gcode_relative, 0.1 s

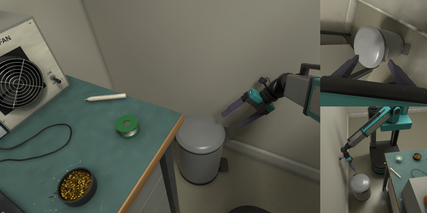R 375 -488 458, 58 30 -76, -70 -30 -65, 100. Camera 282 174 1192, 43 -57 -70, -86 -50 -11

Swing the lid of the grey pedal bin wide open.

G91 G1 X0.0 Y0.0 Z-9.5
